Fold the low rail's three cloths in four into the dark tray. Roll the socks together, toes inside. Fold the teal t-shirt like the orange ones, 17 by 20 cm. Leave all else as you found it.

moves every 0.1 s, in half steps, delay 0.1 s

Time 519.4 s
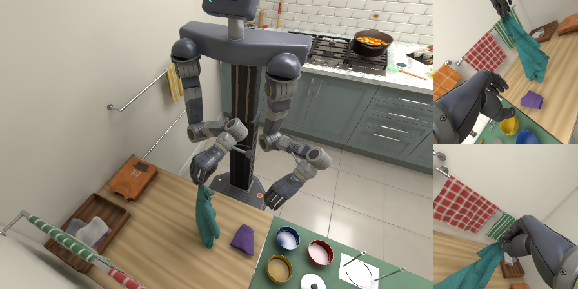C549 R472673355460584462440445442000t515539625i523550626m504548625r487547622l472549609e465689437 L543706355477597487585526547047t515484625i521422625m504422625r487422622l472420609e552701430

R468524521503500497500
R465528522503500497500
R465528522503500497500
R468528521503500497500
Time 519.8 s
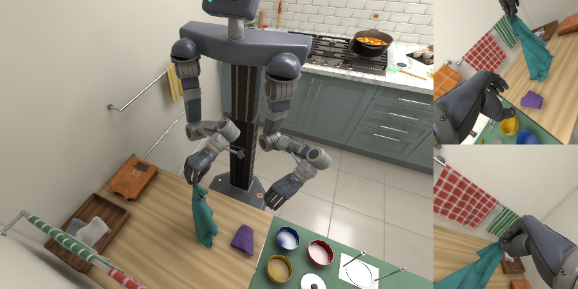C549 R466679359463586464438448441000t515539625i523550626m504549625r487547622l472549609e462693444 L543706355477597487585526547047t515484625i521422625m504422625r487422622l472420609e552701430

R466528520503502495500
R466528520503500495500
R466528520503500497500
R467526523503500497500
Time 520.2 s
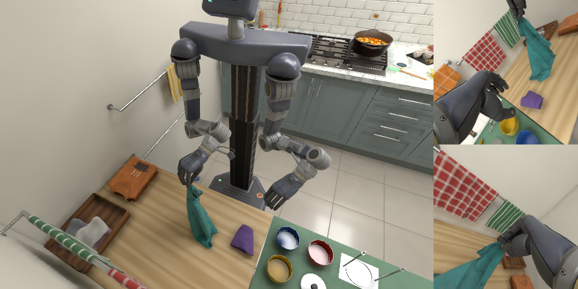C549 R458686363466588466437452439000t515539625i523550626m504549625r487547622l472549609e459697452 L543706355477597487585526547047t515484625i521422625m504422625r487422622l472420609e552701430

R467528523503500497500
R466528520503500497500
R468528521505500497500
R468530521505500497500
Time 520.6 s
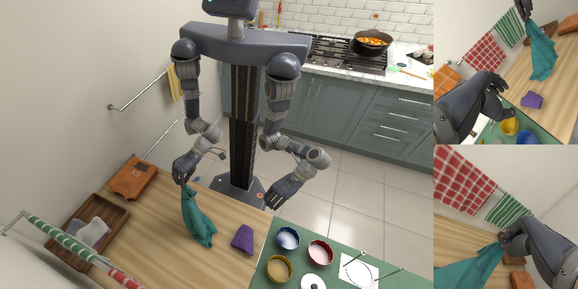C549 R451692367468589469435455438000t515539625i523550626m504549625r487547622l472549609e457699460 L543706355477597487585526547047t515484625i521422625m504422625r487422622l472420609e552701430

R470530519503500497500
R472530520503500497500
R472530520503500495500
R471530517503500495500
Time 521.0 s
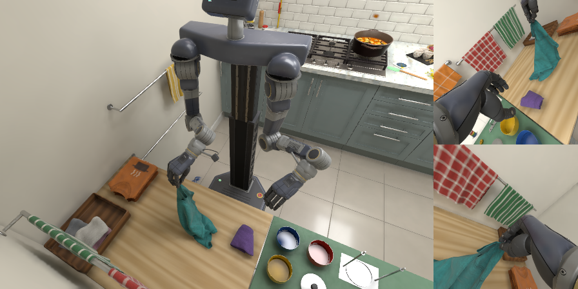C549 R445699371470591472434459437000t515539625i523550626m504549625r487547622l472549609e456701468 L543706355477597487585526547047t515484625i521422625m504422625r487422622l472420609e552701430

R471530517503498497500
R472532520503498497500
R472532520503500497500
R473530518505500497500
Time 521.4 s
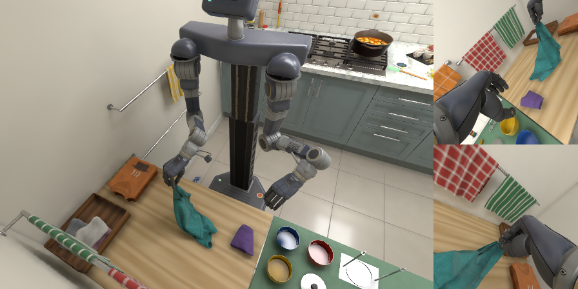C549 R438707375474593474434463435000t515539625i523550626m504549625r487547622l472549609e457701476 L543706355477597487585526547047t515484625i521422625m504422625r487422622l472420609e552701430

R471530517505498497500
R470530519503498497500
R472530520503500495500
R473530518503500495500
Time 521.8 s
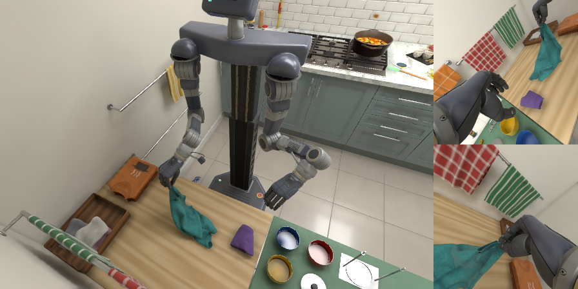C549 R432714378477594477433467433000t515539625i523550626m504549625r487547622l472549609e458701482 L543706355477597487585526547047t515484625i521422625m504422625r487422622l472420609e552701430

R473532518503498497500
R471532517503498497500
R470530519503500497500
R472530520503500497500
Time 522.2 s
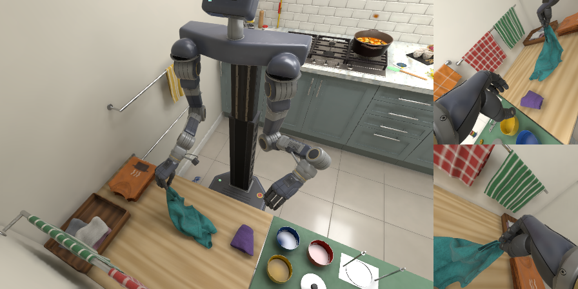C549 R426721382480596479433471432000t515539625i523550626m504549625r487547622l472549609e460701486 L543706355477597487585526547047t515484625i521422625m504422625r487422622l472420609e552701430

R473532518505500497500
R475532516505498497500
R477530517503498497500
R477532517503498497500
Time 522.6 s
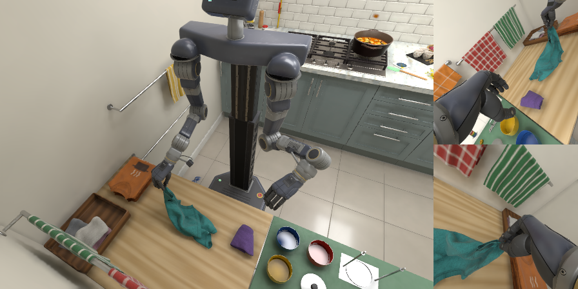C549 R420728385483597482433475430000t515539625i523550626m504549625r487547622l472549609e461700489 L543706355477597487585526547047t515484625i521422625m504422625r487422622l472420609e552701430

R478532515503496497500
R480532515503496497500
R478532515503498497500
R478532515503498497500
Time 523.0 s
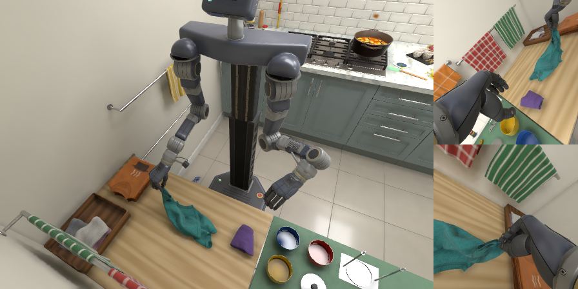C549 R415736389486598484434479428000t515539625i523550626m504548625r487547622l472549609e463700491 L543706355477597487585526547047t515484625i521422625m504422625r487422622l472420609e552701430

R478530515502498499500
R480532515502498499500
R479532517503498497500
R479532517503498497500
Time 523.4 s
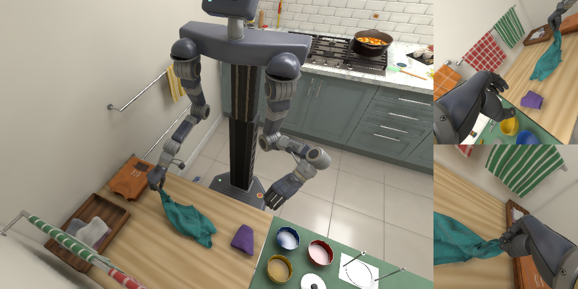C549 R410743392488598486435482427000t515539625i523550626m504548625r487547622l472549609e464700491 L543706355477597487585526547047t515484625i521422625m504422625r487422622l472420609e552701430

R478532515503496497500
R478532513503496497500
R478532515505498497500
R478532515504498499500
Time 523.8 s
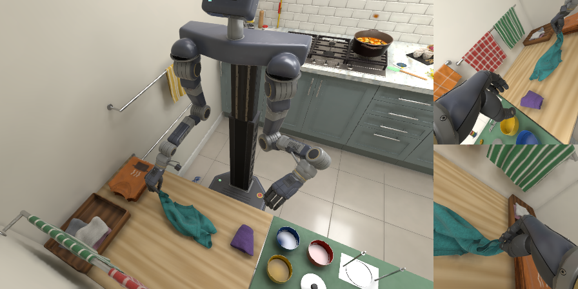C549 R405751395491599489436486425000t515539625i523550626m504548625r487547622l472549609e464700489 L543706355477597487585526547047t515484625i521422625m504422625r487422622l472420609e552701430

R480532515502498499500
R477532517503498497500
R478532515503496497500
R478530515503496497500
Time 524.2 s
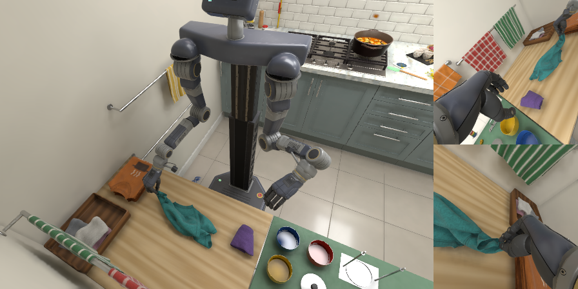C549 R400758398493599492437489423000t515539625i523550626m504548625r487547622l472549609e464700487 L543706355477597487585526547047t515484625i521422625m504422625r487422622l472420609e552701430

R480528513
R487518509
R497504505500500500500
hold
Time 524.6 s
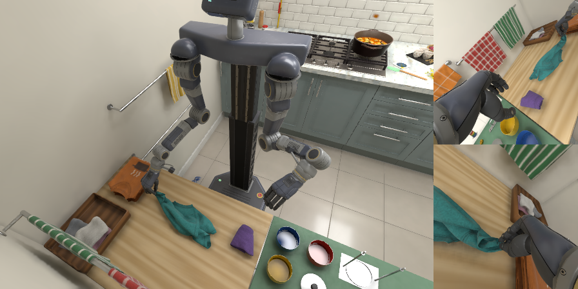C549 R397764400495600493438491422000t515539625i523550626m504548625r487547622l472549609e463701484 L543706355477597487585526547047t515484625i521422625m504422625r487422622l472420609e552701430

hold
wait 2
L501502502
Re500510498 L501508502e500510500
Re500518500 L501516502e500518498
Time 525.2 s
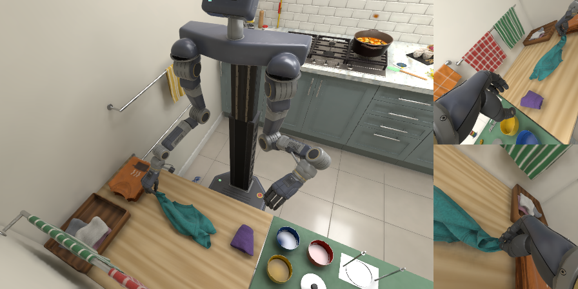C549 R397763400495600493438491422000t515539625i523550626m504548625r487547622l472549609e463701484 L543706355477597487585526547047t515484625i521422625m504422625r487422622l472420609e552701430

Re500524502 L500520502e500524498
R500496500e500528502 L500524502e500528498
Re500532500 L501530502e500532498
Re502536500 L501534502e500536498
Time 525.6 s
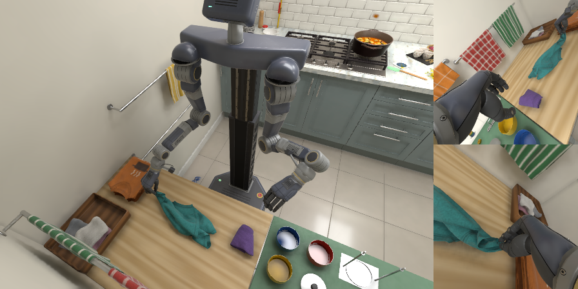C549 R397763400494600493438491422000t515539625i523550626m504548625r487547622l472549609e463706485 L543711355477597487585526547047t515484625i521422625m504422625r487422622l472420609e552706430

Re500540500 L500538502e500540498
Re500540500 L500538502e500540498
Re499540498 L501538502e500540500
Re499540498 L501538502e500540498
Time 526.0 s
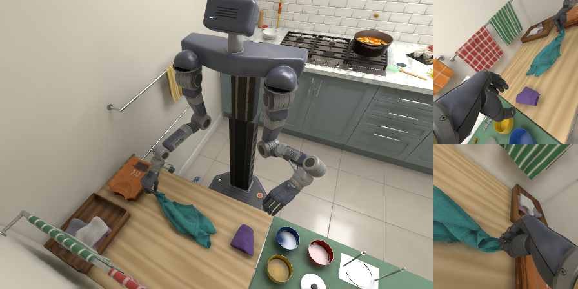C549 R397763400494600493438491422000t515539625i523550626m504548625r487547622l472549609e464714485 L543720355477597487585526547047t515484625i521422625m504422625r487422622l472420609e552715430

Re497540495 L500538502e500540498
Re497536495 L500534502e500536498
Re497532495 L501530502e500532498
Re497528495 L501524502e500526498
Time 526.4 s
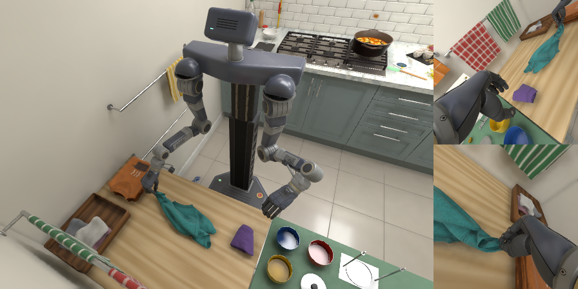C549 R397763400495600493438491422000t515539625i523550626m504548625r487547622l472549609e463723485 L543728355477597487585526547047t515484625i521422625m504422625r487422622l472420609e552723430

R501500502e497522495 L501520502e500520500
Re497516495 L500514502e500514500
R500502502 L500508502e500508500
hold
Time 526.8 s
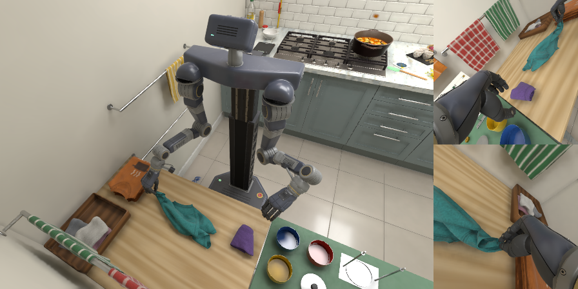C549 R397763400495600493438491422000t515539625i523550626m504548625r487547622l472549609e463728484 L543733355477597487585526547047t515484625i521422625m504422625r487422622l472420609e552728430

hold
L476506506500496498500t500496500i500503500m500503500r500503500l500503500
L448512511503492497500t500494500i500505500m500505500r500505500l500506500
L439514513503492497500t500494500i500505500m500505500r500505500l500506500
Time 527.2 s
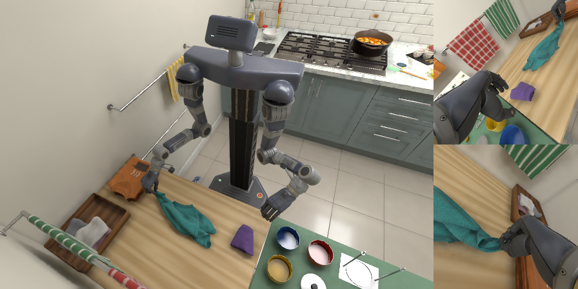C549 R397763400495600493438491422000t515539625i523550626m504548625r487547622l472549609e463728484 L541734355478597487584525548046t515484625i521423625m504423625r487422622l472420609e551729431

L439514513503492497500t500498500i500501500m500501500r500504500
L439512513503492495500t501491498i500505499m500502499
R502498500 L439512511503492495500t500496499i500502500m500501500
L439514511503492497500t501490498i500506499m500503499
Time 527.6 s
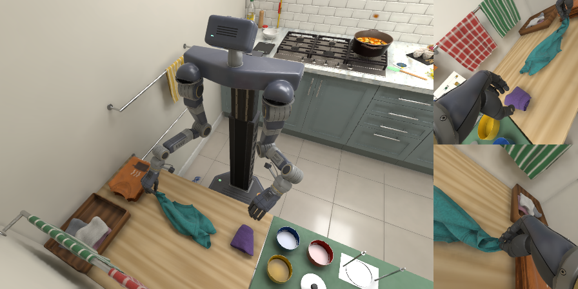C549 R397763400495600493438491422000t515539625i523550626m504548625r487547622l472549609e463728484 L527737358483598489582520554035t515477624i521428625m504427625r487428622l472426609e552728441

L441514514503492497500t499504501i500499501m500501501
L441512512501490496500
L439512511501490496500t499506501i500498500
L439512513503492497500
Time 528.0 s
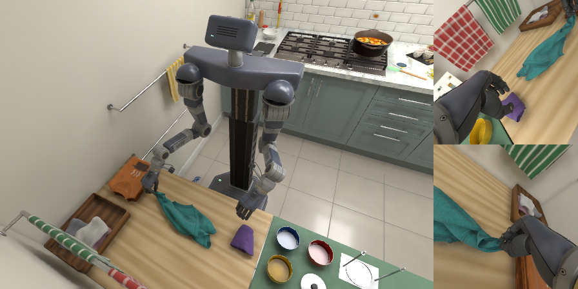C549 R397763400495600493438491422000t515539625i523550626m504548625r487547622l472549609e463728484 L514740360487599491578516560031t515475624i521430626m504429626r487428622l472426609e554727446

L441514512503492497500
L441514512503492497500
L441512512503492497500
L441512512503492497500
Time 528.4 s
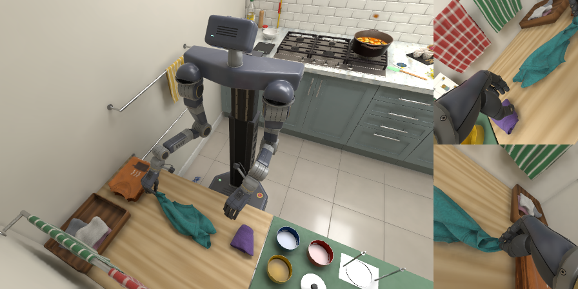C549 R397763400495600493438491422000t515539625i523550626m504548625r487547622l472549609e463728484 L500744362490599492575512565033t515477624i521430625m504429626r487428622l472426609e556727444

L441514512503492497500
L446522509503492497500
L453528507503494497500
L455532505503496497500
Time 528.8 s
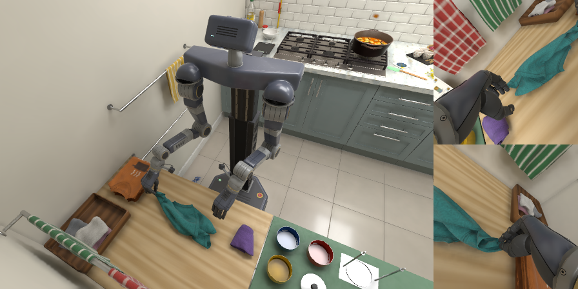C549 R397763400495600493438491422000t515539625i523550626m504548625r487547622l472549609e463728484 L487748364494600494571508570033t515477624i521430625m504429626r487428622l472426609e557728438

L456532503505494497500
L456532503505494497500
L455532505503494497500
L457532506503494497500
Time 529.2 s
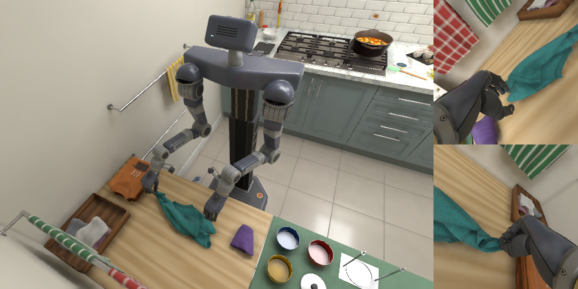C549 R397763400495600493438491422000t515539625i523550626m504548625r487547622l472549609e463728484 L477755365497600498568503573033t515477624i521430625m504429626r487428622l472426609e555729431

L460530504503496497500
L477516502502498499500
L493504502
hold
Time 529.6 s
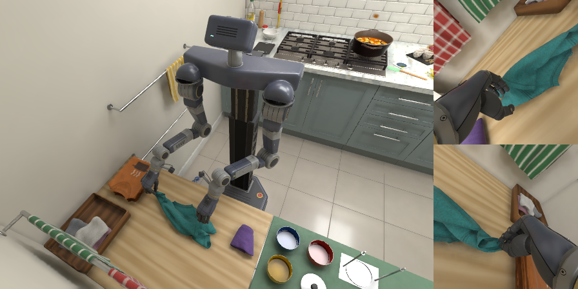C549 R397763400495600493438491422000t515539625i523550626m504548625r487547622l472549609e463728484 L469761365500600500566500575033t515477624i521430625m504429626r487428622l472426609e551728425

hold
hold
hold
L499510498500490500500t500497500m500502499r500502500l500502500
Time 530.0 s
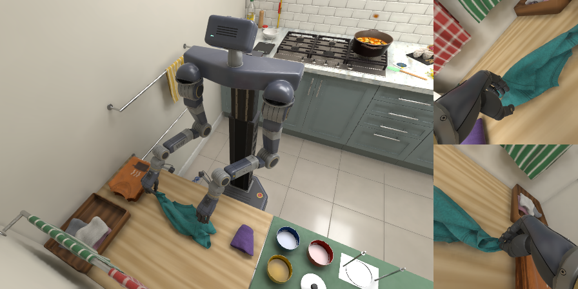C549 R397763400495600493438491422000t515539625i523550626m504548625r487547622l472549609e463728484 L469761366500600500566500575033t515477624i521430625m504429626r487428622l472426609e551728425

L495520497500482500500t501490499i500503500m500504499
L495524497500482500500t500497499i500501500m500502499l500502500
L495526497500480500500t501491498i500505499m500503499
L495524497500480500500t500504500i500500501m500499500
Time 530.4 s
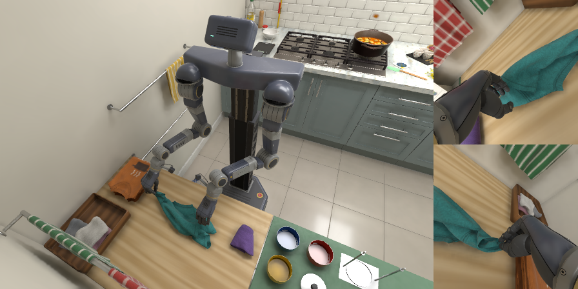C549 R397763400495600493438491422000t515539625i523550626m504548625r487547622l472549609e463728484 L468766364500600500556500583025t515471624i521431625m504432625r487430622l472428609e551728424

L495522497500482500500t500505501i500499501
L497520497
L500518502500496500500
L501516502
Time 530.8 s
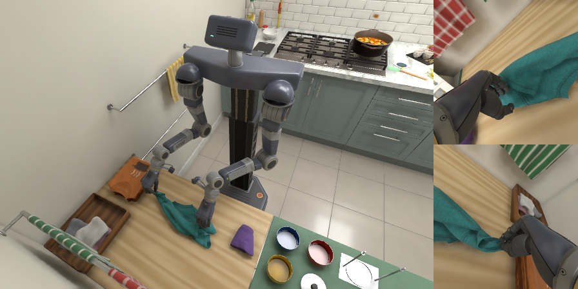C549 R397763400495600493438491422000t515539625i523550626m504548625r487547622l472549609e463728484 L467771363500600501547500588029t515475624i521431626m504431625r487430622l472428609e549728422

L501516502
L502516500
L502514500
hold
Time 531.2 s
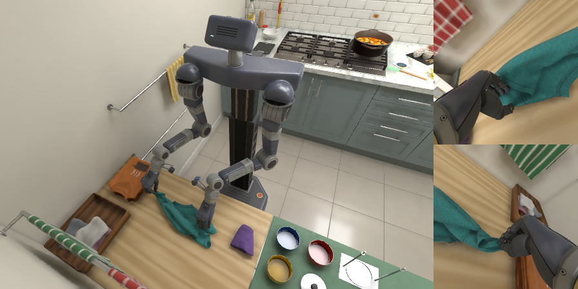C549 R397763400495600493438491422000t515539625i523550626m504548625r487547622l472549609e463728484 L467774364500600501547499588029t515475624i521431626m504431625r487430622l472428609e549728422

L501502502
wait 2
L502498500
hold
L502500500
L502504500
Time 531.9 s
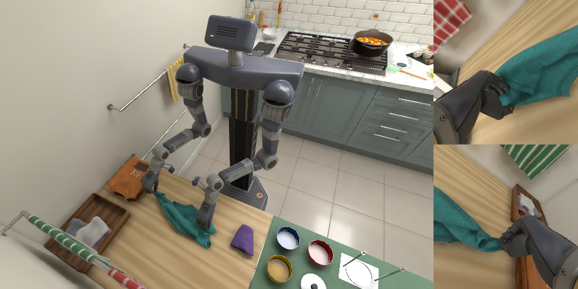C549 R397763400495600493438491422000t515539625i523550626m504548625r487547622l472549609e463728484 L467775364500600500547499588029t515475624i521431626m504431625r487430622l472428609e549728422

L502504500
L501504502
L501504502
L500504502
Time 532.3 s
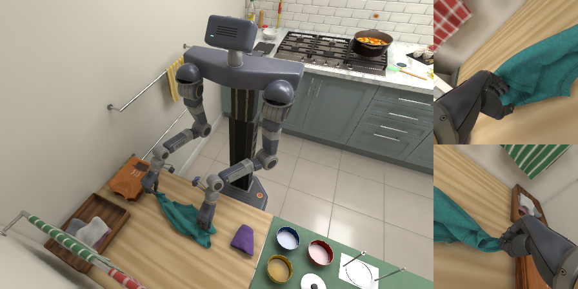C549 R397763400495600493438491422000t515539625i523550626m504548625r487547622l472549609e463728484 L467776364500600501547499588029t515475624i521431626m504431625r487430622l472428609e549728423

L500504500
L502504500
L502504500
L502506500
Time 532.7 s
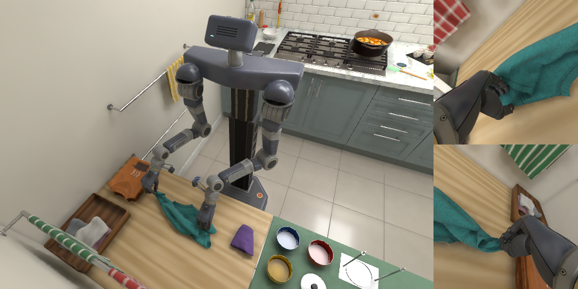C549 R397763400495600493438491422000t515539625i523550626m504548625r487547622l472549609e463728484 L466777364500600500547500588029t515475624i521431626m504431625r487430622l472428609e549728422

L502506500
L503506503
L503508503500500500500i500500499m499500501
L502500500
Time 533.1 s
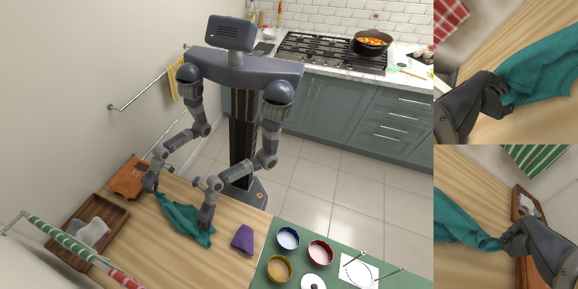C549 R397763400495600493438491422000t515539625i523550626m504548625r487547622l472549609e463728484 L466778364500600500547500588029t515475624i521431626m504431625r487431622l472428609e549728423

hold
Li500499500m500499501
hold
Li500500501m500498501
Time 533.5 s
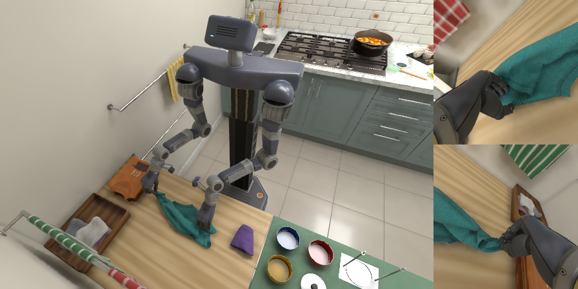C549 R397763400495600493438491422000t515539625i523550626m504548625r487547622l472549609e463728484 L466778364500600500547500588029t515475624i521431625m504432625r487431622l472428609e549728423

hold
Lt500496500i500502500m500504500r500504500l500504500
L503502503t500495500i500505500m500505500r500505500l500505500
L503504503i500505500m500505500r500505500l500505500
Lt500496500i500505500m500505500r500505500l500505500
Lt500496500i500505500m500505500r500505500l500505500
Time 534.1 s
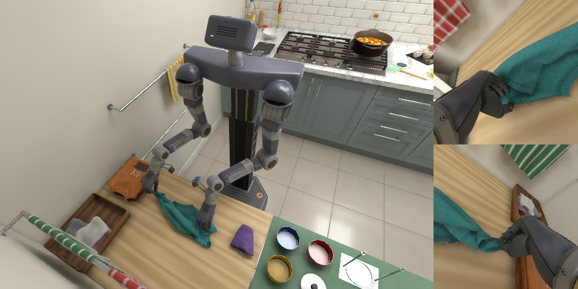C549 R397763400495600493438491422000t515539625i523550626m504548625r487547622l472549609e463728484 L466778364500600500547500588021t515471624i521435625m504436625r487435622l472433609e550728423

L503506503i500505500m500505500r500505500l500505500
Lt499496500i500505500m500505500r500505500l500505500
Lt499496500i500506500m500504500r500505500l500505500
L503506503t500496500i500506500m500504500r500505500l500505500
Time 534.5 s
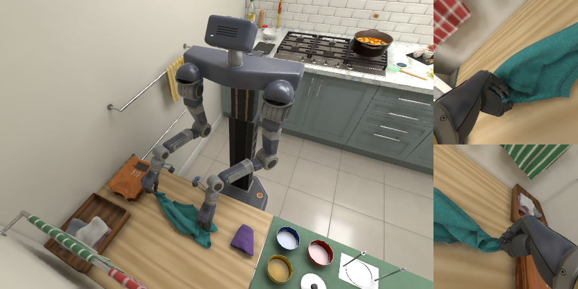C549 R397763400495600493438491422000t515539625i523550626m504548625r487547622l472549609e463728484 L466778363500600500547501588011t515467624i521441626m504442625r487441622l472440609e550728423

Lt500495500i500506500m500504501r500506500l500505500
Lt500495500i500506499m500504500r500506500l500505500
Lt500494500i500507499m500505500r500506500l500505500
Lt500493499i500506498m500505500r500505500l500505500
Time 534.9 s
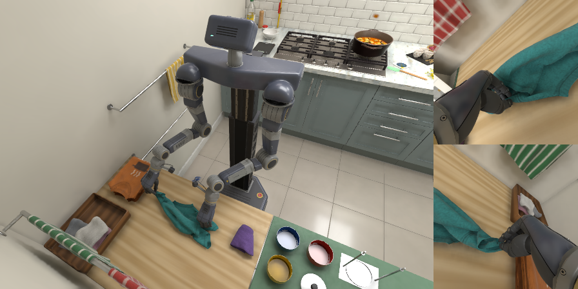C549 R397763400495600493438491422000t515539625i523550626m504548625r487547622l472549609e463728484 L466778363499600500547501588002t515464625i521447626m504447625r487448622l472446609e550728423

L503506503t500497499m500505500
Lt501489497i499506498m500502499
Lt502478492i498511496m501504497
Lt503468486i498516493m501506496
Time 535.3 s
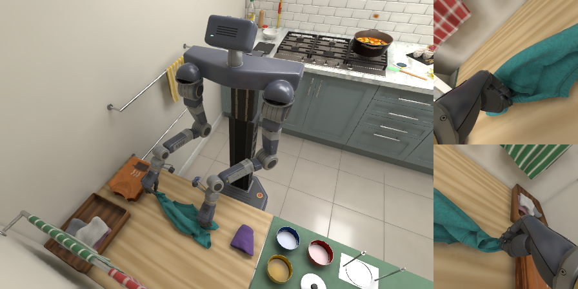C549 R397763400495600493438491422000t515539625i523550626m504548625r487547622l472549609e463728484 L466778363500600500547500588000t515463625i521448626m504450625r487453622l472451609e549728423

Lt504467485i498518492m501507496
L503504503
hold
hold
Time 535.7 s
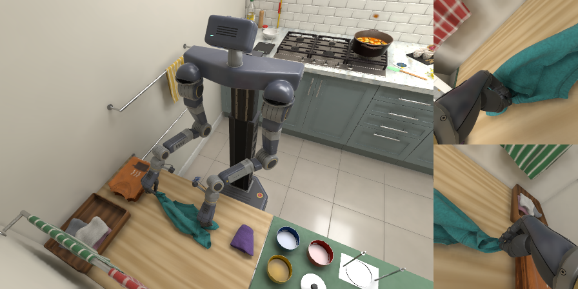C549 R397763400495600493438491422000t515539625i523550626m504548625r487547622l472549609e463728484 L466778363500600500547500588000t515462625i521449626m504450625r487453622l472451609e549728423

hold
L503506503i498517492
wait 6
L501504502
hold
hold
hold
hold
L503498503
R502496500 L503492503
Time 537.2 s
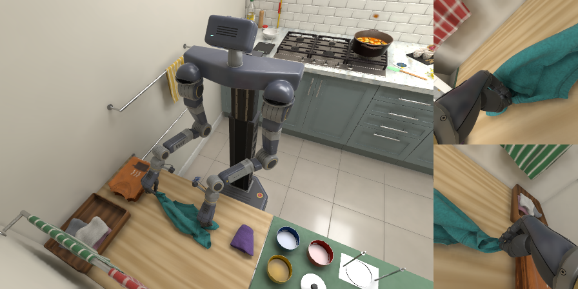C549 R397763400495600493438491422000t515539625i523550626m504548625r487547622l472549609e463728484 L466778364500600500547500588000t515462625i521448626m504450625r487453622l472451609e549728423

R502494500 L504486501
R502494500 L504482501
L502480500
R502494500 L502480500
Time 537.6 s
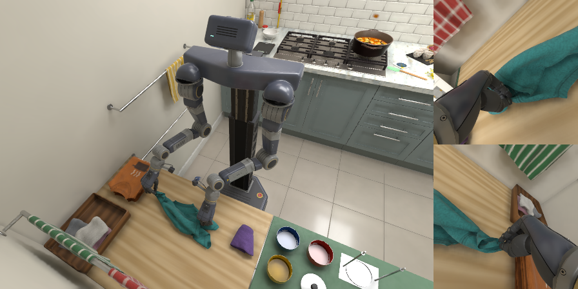C549 R397763400495600493438491422000t515539625i523550626m504548625r487547622l472549609e463728484 L467775364500600500547500588000t515461625i521448626m504449625r487453622l472451609e550728423

R502486499500498502500 L504472499498500501500
R505478495498496501500 L509464496493500502500
R508476492498494501500 L512460495493498504500
R508474492497494503500 L512460495493498504500
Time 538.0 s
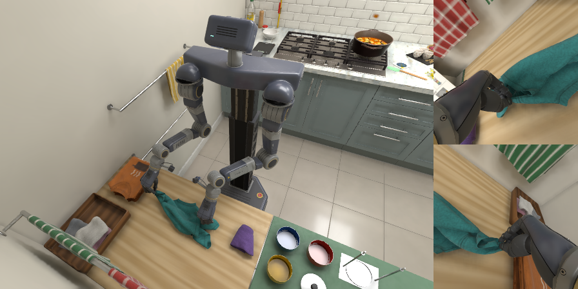C549 R397759399494599492440490421000t515539625i523550626m504548625r487547622l472549609e463728484 L468768363499600497547503588000t515461625i521448626m504449625r487453622l472451609e550728424

R510474492495494503500 L510460494493500502500
R508476494496494501500 L510460494493500502500
R506476493498494501500 L510460494493498502500
R506474493498496501500 L510462494495498505500
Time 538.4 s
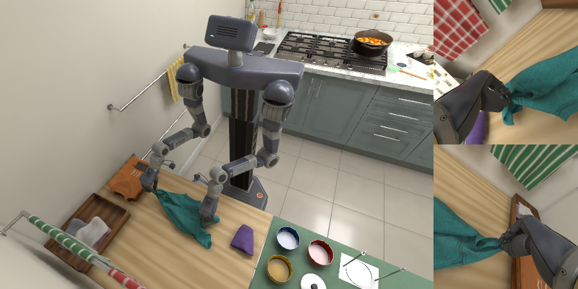C549 R399754397493599489444486418000t515539625i523550626m504548625r487547622l472549609e462728483 L470759361496600492546509589000t515461625i521448626m504449625r487453622l472451609e551728425

R508474492497496503500 L510462492495498505500
R508474492497494503500 L512460495493498502500
R508474492498494501500 L512460495493500502500
R508476494498496501500 L510464494493500502500
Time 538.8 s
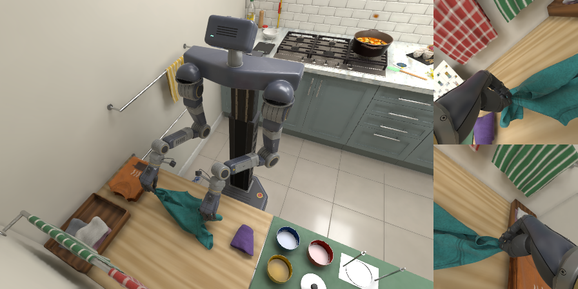C549 R400748395491599486447484416000t515539625i523550626m504548625r487547622l472549609e462728482 L472751359494599487544514589000t515461625i521448626m504449625r487453622l472451609e552728426

R505486497498496501500 L507478498
L502492500
L500498502500500502500
hold
